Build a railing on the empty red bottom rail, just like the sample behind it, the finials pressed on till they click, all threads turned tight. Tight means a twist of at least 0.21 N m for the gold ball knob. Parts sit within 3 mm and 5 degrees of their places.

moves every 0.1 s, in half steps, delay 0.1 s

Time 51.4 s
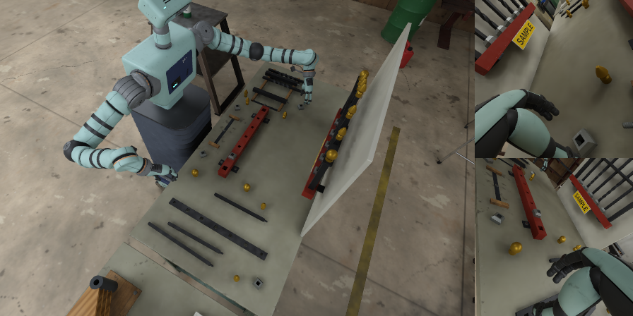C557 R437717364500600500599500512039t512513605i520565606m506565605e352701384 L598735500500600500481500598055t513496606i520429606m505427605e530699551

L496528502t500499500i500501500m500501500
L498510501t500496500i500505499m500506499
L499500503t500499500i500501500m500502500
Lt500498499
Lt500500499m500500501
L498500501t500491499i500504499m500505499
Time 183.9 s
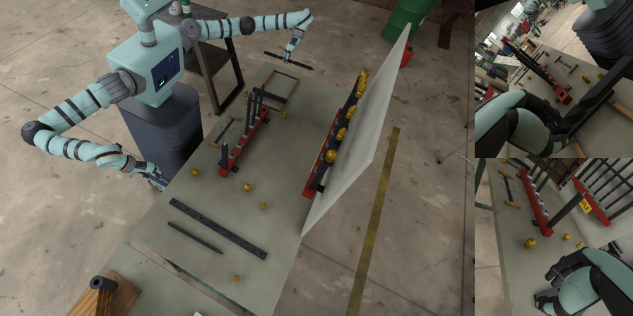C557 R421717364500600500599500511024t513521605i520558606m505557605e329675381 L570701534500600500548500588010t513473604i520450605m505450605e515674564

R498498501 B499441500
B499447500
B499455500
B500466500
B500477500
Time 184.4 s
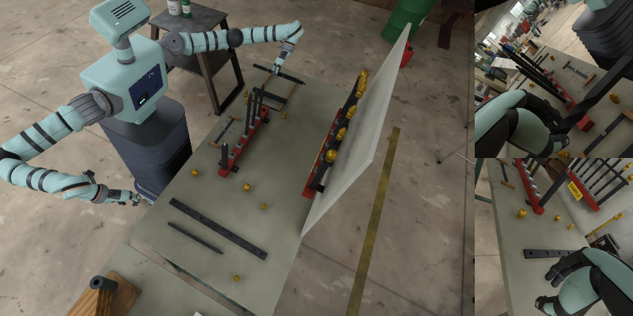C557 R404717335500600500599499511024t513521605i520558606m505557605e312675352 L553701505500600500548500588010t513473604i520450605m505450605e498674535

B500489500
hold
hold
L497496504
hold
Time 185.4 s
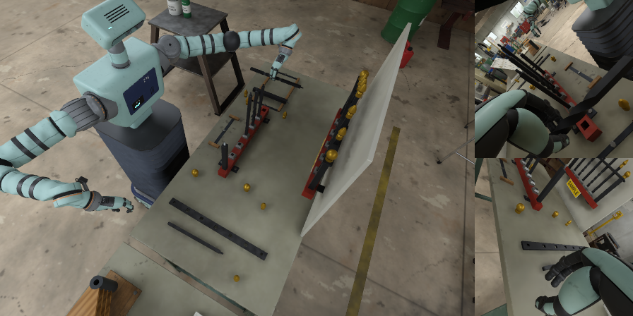C557 R403717332500600500599500511024t513521605i520558606m505557605e311675349 L552701502500600500548500588010t513473604i520450605m505450605e497674532

L484472484498496492500
L473452471498494488500
L464436458498492483500
L457424451496490477500
L454418445494488476500
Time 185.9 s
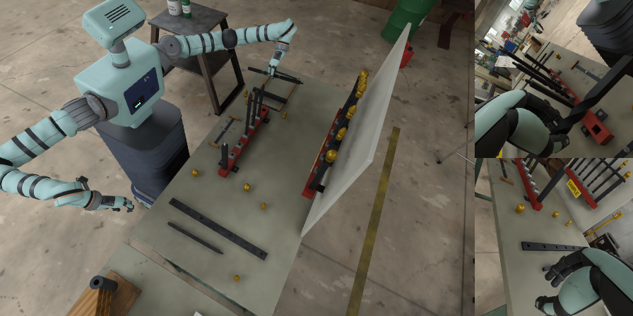C557 R403716332500600500599500511024t513521605i520558606m505557605e311675349 L548693496509600499544497590010t513473604i520450605m505450605e494675539

L453416444494488476500
L455416443494488476500
L455416443494488476500e505482493
L455418443494490476500
L454428441494492476500
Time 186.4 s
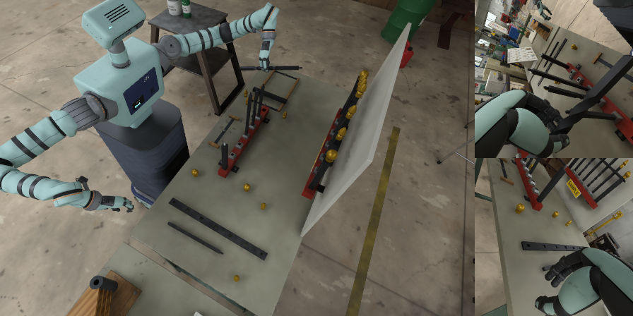C557 R403716332500600500599500511024t513521605i520558606m505557605e311675349 L537671480533594498532491594010t513473604i520450605m505450605e492670543

L454442441495492473500
L455464438493496470500
L455486434492500468500
L456504433492504465500e516530466
L458512432492506465500e517540461
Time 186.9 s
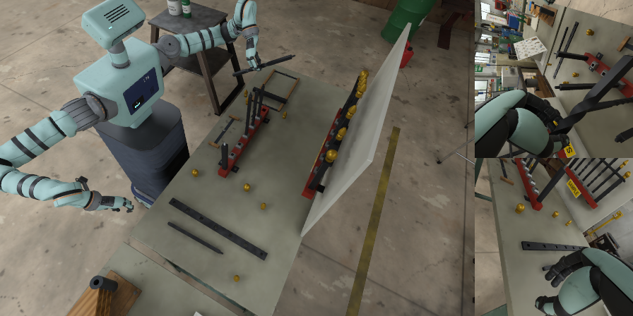C557 R403717332500600500599500511024t513521605i520558606m505557605e311675349 L526659463557582496523489597010t513473604i520450605m505450605e495667538

L457516430492506465500e517538456
L457516430492504465500e517536452
L457514430492504464500
L457514430492506465500
L459518433494506464500
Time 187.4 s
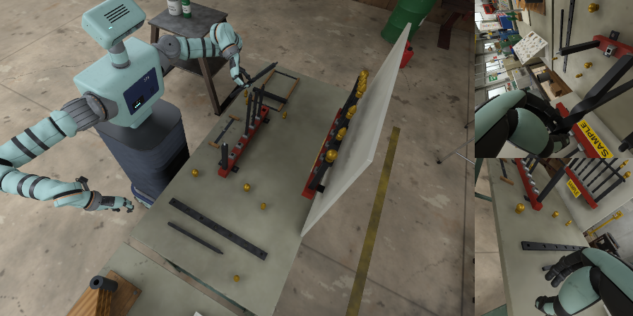C557 R403717332500600500599500511024t513521605i520558606m505557605e311675349 L515663442581557489523487596010t513473604i520450605m505450605e499677525

L462522439492508465500e502552437
L471536452490512469500e490576460
L482552467488514470500
L493568483487518473500
L503582496487522475500
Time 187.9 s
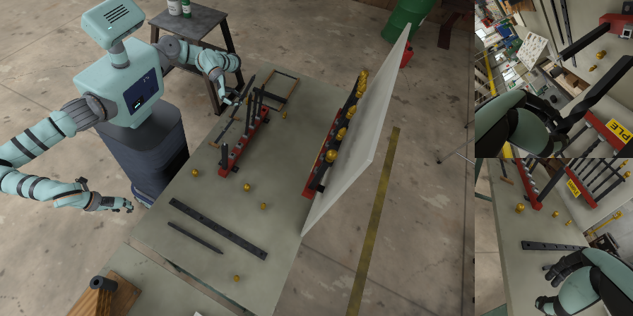C557 R403717331500600500599500511024t513521605i520558606m505557605e311675349 L507672426593529477527487595010t513473604i520450605m505450605e498693513

L508588502487524475500
L509588504488524477500
L506580503489520481500
L505570504491516484500
L504548503495510491500
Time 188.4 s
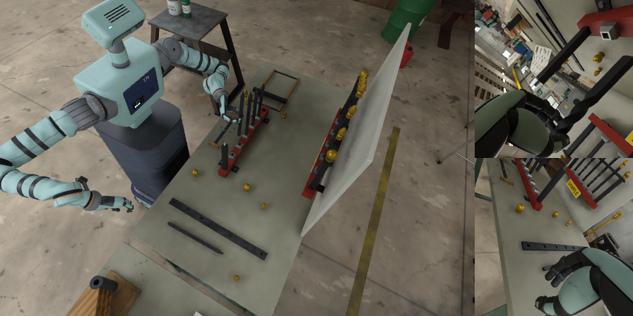C557 R403716332500600500599500511024t513521605i520558606m505557605e311675349 L509694424590505456544491589010t513473604i520450605m505450605e482714531

L501528502498504496500
L499512503
hold
hold
hold
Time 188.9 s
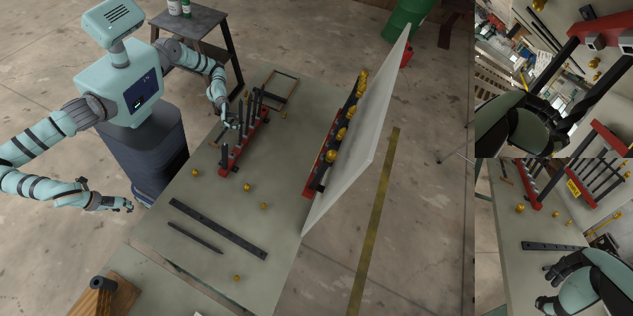C557 R403717332500600500599500511024t513521605i520558606m505557605e311675349 L509702424588500452548491588010t513473604i520450605m505450605e477718535

hold
L502496504
hold
L501494502
hold
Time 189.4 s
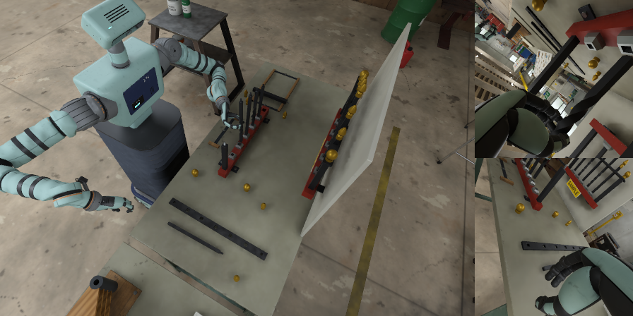C557 R403717332500600500599500511024t513521605i520558606m505557605e311675349 L510702424588500452548491588010t513473604i520450605m505450605e478718535

L499496503
hold
L497500504496500502500
L496504502492502507500
L498508501492502507500
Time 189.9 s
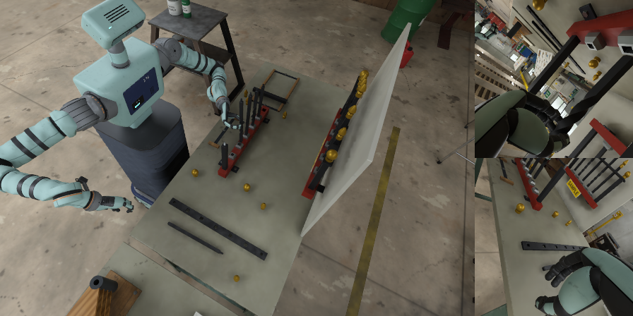C557 R403717332500600500599500511024t513521605i520558606m505557605e311675349 L510702424588501452548493588010t513473604i520450605m505450605e477718535

L499512503496500505500
L496514502
L496518502498500501500
L499524503
L499528503
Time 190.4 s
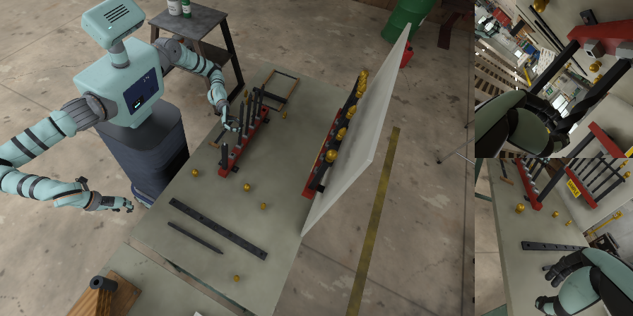C557 R403717332500600500599500511024t513521605i520558606m505557605e311675349 L510707424588502452548498588010t513473604i520450605m505450605e474722535

L499532503
L499532503
L497526504
L496516502
L498508501
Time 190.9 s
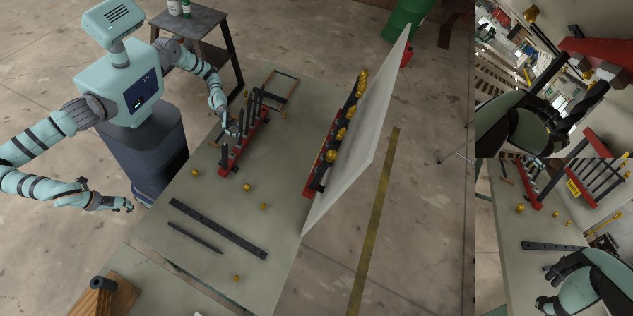C557 R403717332500600500599500511024t513521605i520558606m505557605e311675349 L510716424588502452548498588010t513473604i520450605m505450605e469726536

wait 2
L499498503t501490497i499506498m500505498
Lt500496499i500502499m500502499
Lt500501500i500499500m500499500
Lt500501500i500499500
Lt500502500i500498500m500498500
Lt500502500i500498500m500498500
Lt500503500i500496500m500496500
Li500496500m500496500
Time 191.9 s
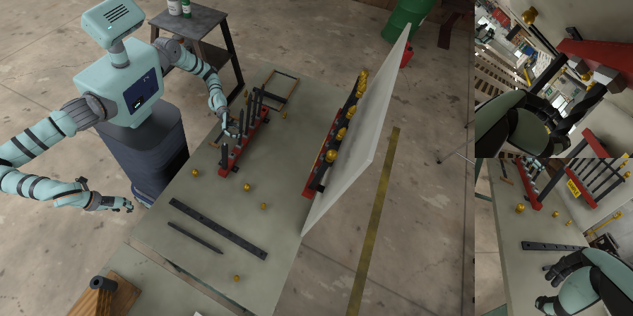C557 R403717332500600500599500511024t513521605i520558606m505557605e311675349 L510717424588502452548498588015t513476604i521447605m505448605e468727536

hold
Lt500501500i499498500m500498500
hold
hold
Lt500501500
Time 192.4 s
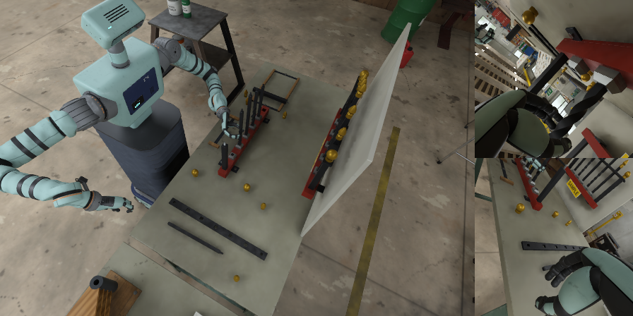C557 R403717332500600500599500511024t513521605i520558606m505557605e311675349 L510717424588502452548498588022t513478604i520443605m505443605e468727536

hold
hold
hold
Lm500499500
R503498501500498500500t500495500i500504500m500505500 L494496506
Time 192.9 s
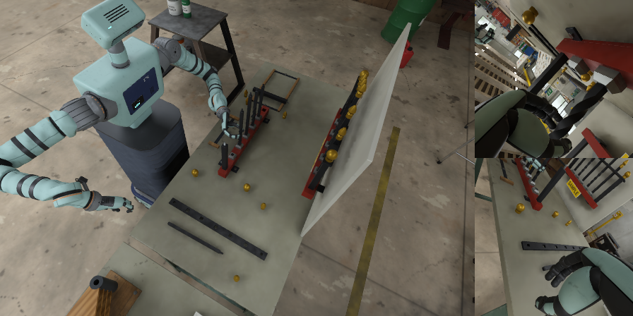C557 R403717332500600500599500511024t513521605i520558606m505557605e311675349 L510717424588502452548498588023t513479604i520443605m505443605e468727536

R512500500500494500500t500492500i500508500m500508500 L482496512
R526502497500486500500 L471496523501500502500
R544506497500476500500m500504500 L468496538501496506500
R557508496500470500500 L476498552500492512500
R565510494499466498500 L497498561500488521500
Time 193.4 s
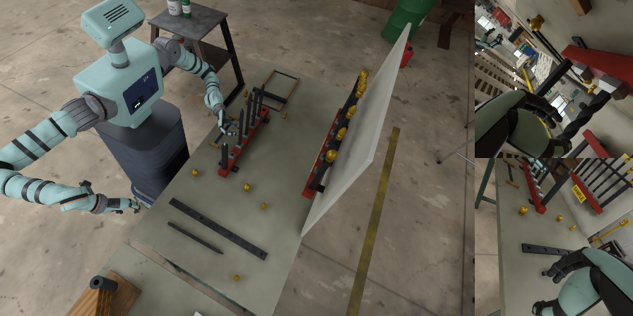C557 R409718331500600501598500522039t513514605i520565606m506565605e317672343 L504717429588504453547498588024t513479604i520443605m505442605e464727540

R567510493499466498500 L518498563502484524500
R560508490499470498500e575478462 L528498560502482524500
R554508486499472498500e564530467 L531498556502484524500e495486516
R560512485499468498500e571578468 L534498559503482526500e499474532
R574520485499466498500 L540500565502480529500
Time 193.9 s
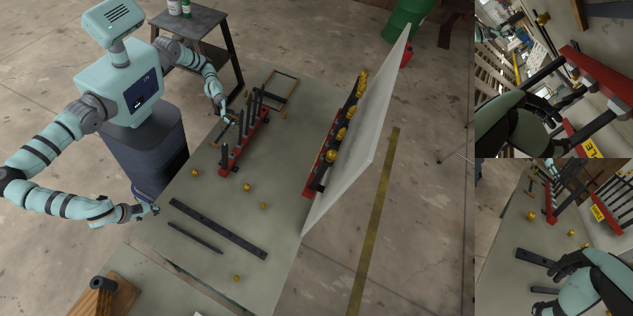C557 R426722328500600501587500550040t513513605i520566606m506565605e338668332 L509718445590525465534506594024t513479604i520443605m505442605e459723550

R585526481499464498500 L539500567501480531500
R591534475497462499500 L536504569502478533500
R593536474497462499500 L528504569501478531500
R591536475497464499500 L519504567501480531500
R579538477497470499500 L512506568499480532500
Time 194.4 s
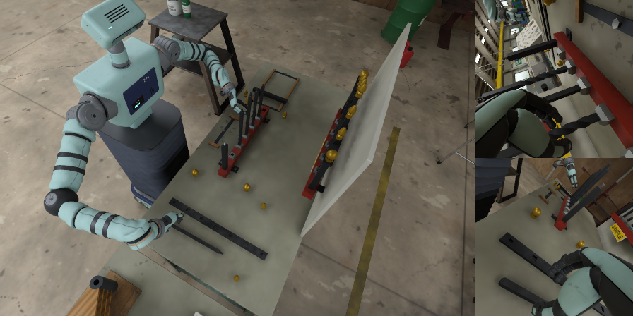C557 R449731321500600501564499577040t513513605i520566606m506565605e369689327 L518720464584551483513512598024t513479604i520443605m505442605e460710562

R563538482497476499500 L509506566499480532500
R541530487497484499500 L506506565499480532500
R519522494497492499500 L505504568499480532500e486448528
R506512499 L501498568499480532500e484438529
R498504501 L493490567498482533500e481428528
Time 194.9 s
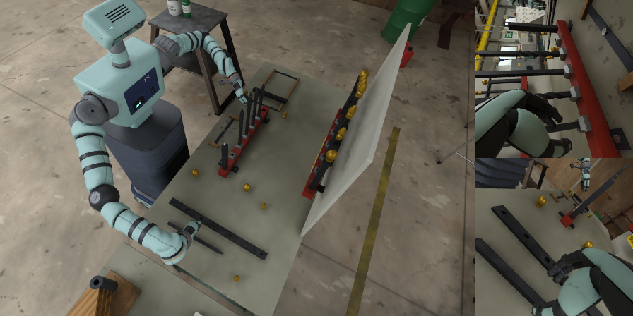C557 R465740317499600501546499589040t513513605i520566606m506565605e396693333 L521723483566575497490513599024t513479604i520443605m505442605e456694572

R496500500499500498500 L490482569498482533500
L485476569498482533500
L479476566498484533500
L475476564496484534500
R498496501 L468480558496484534500
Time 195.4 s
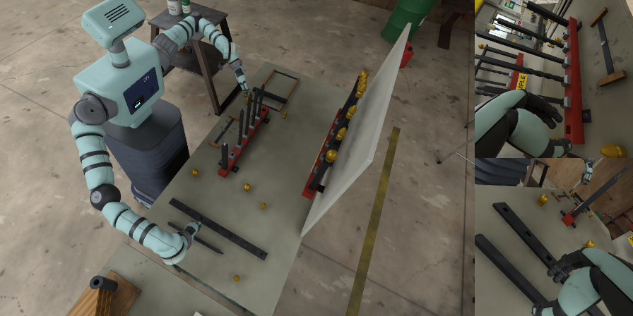C557 R465741317500600500546500589040t513513605i520566606m506565605e396693333 L516719503536593503469509595024t513479604i520443605m505442605e446676580

L458484548496486534500
L453490539496490534500
L451494531495492532500
L460496522497494524500
L474496514499496514500
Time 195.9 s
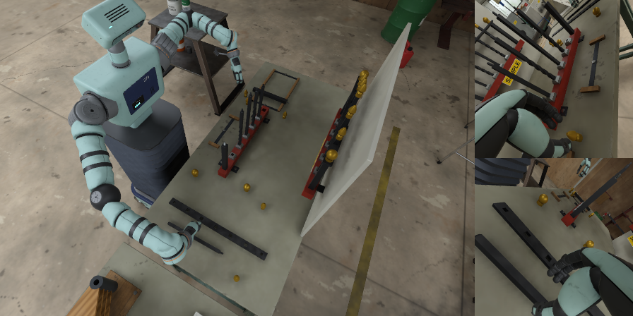C557 R465741317500600500546500589040t513513605i520566606m506565605e396693333 L505717514508600500458503591024t513479604i520443605m505442605e438674582

L486498508499498507500
hold
hold
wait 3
R497496499 L496498500
hold
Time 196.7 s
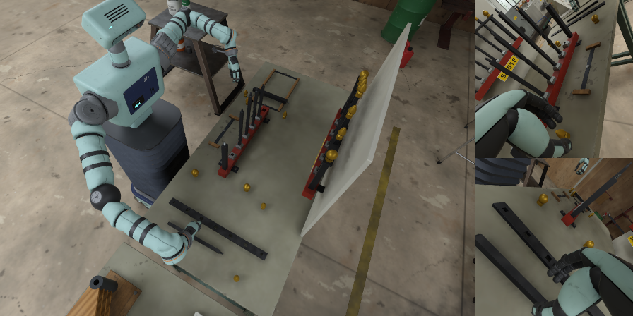C557 R465741317500600500546500589040t513513605i520566606m506565605e396693333 L501717515501600500456500590024t513479604i520443605m505442605e436674583

hold
R498508501t500503500i500498500m500498500
R498522501t500506500i500495500m500495500
R497530499i500495500m500495500
R497530499t500504499i500498499m500498499
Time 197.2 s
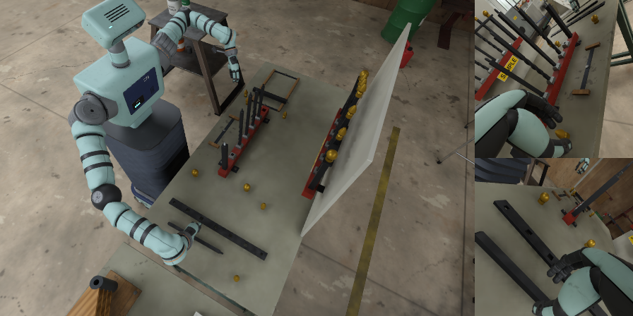C557 R465743316500600500546500589035t513516605i520564606m506563605e397694334 L501717515501600500456500590024t513479604i520443605m505442605e436674583

R498520501t500510498i500495499m500496499
R498510501t500502500i500498500m500499500
Rt500505500i500497500m500497500
Rt500495501i500501501m500501501
R496498502i500501500
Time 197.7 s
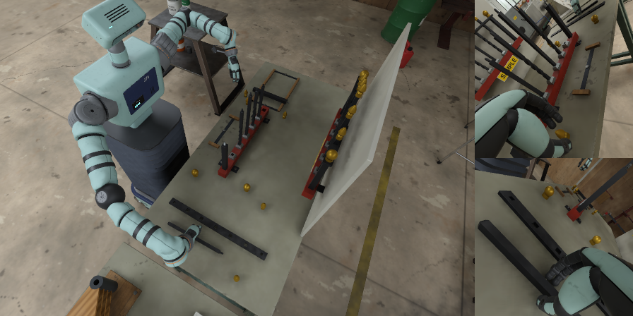C557 R465749316500600500546500589023t513523604i520558605m506559605e398696335 L501717515501600500456500590024t513479604i520443605m505442605e435674583

Rm500501500
hold
Rt500503500i500497500m500497500
Rt500505500i500496500m500495500
Rt500505500i500496500m500495500
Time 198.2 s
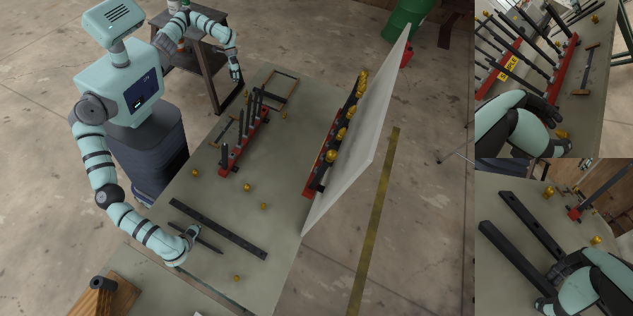C557 R465749316500600500546500589025t513520605i520558605m505558605e398696335 L501717515501600500456500590024t513479604i520443605m505442605e436674583

Rt500505500i500496500m500495500
Rt500504500i500496500m500495500
Rt500504500i500496500m500495500
Rt500505500i500495500m500495500
Rt500505500i500495500m500500499
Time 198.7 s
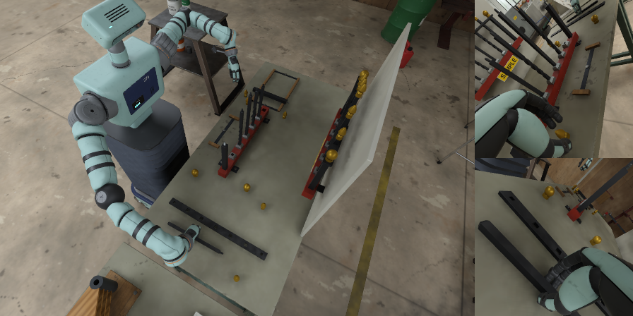C557 R465749316500600500546500589012t513527605i520552605m506551606e398696335 L501717515501600500456500590024t513479604i520443605m505442605e436674583

Rt499503500i500495500m500501500
R497498499t500505498i500498499m500496499
Rt501513495i499495497m499492497
Rt502519492i498491496m499489496
Rt502520492i498490496m499490495
hold
